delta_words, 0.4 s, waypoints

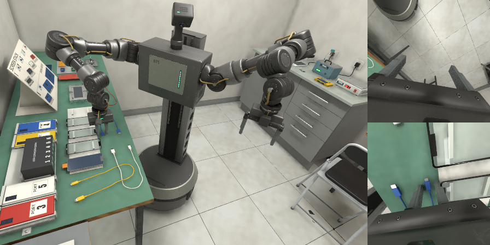R -319 753 844, 0 100 0, -89 0 -45, 30. L 350 492 621, 0 100 0, 91 0 -41, 110. Base. Camera 765, 8 60 80, 99 -14 0

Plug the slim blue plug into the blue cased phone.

R down 1 tipaway 0 close 30 L right 0 B500500500
